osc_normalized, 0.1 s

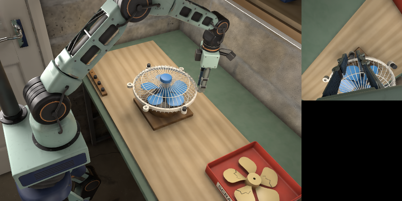R 627 24 169, 0 1 -100, -50 -86 -1, 30. Base. Camera 7 -619 913, 36 61 -70, 88 -47 5

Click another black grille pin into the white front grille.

[-0.001, 0.000, 0.054, 0.000, 0.000, 0.000, 0.56, 0.000, 0.000, 0.000]
